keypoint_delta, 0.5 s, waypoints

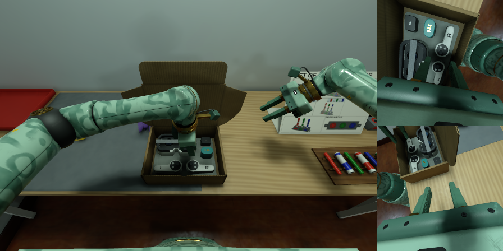R 276 386 381, -65 75 7, 10 -1 100, 40. L 10 451 280, 14 99 2, 1 2 -100, 41. Base. Head 0 50. Camera 624, 0 77 64, 100 0 0

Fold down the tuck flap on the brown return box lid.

R483504547462461507465462507 L372439535562484503561483503 B500500500
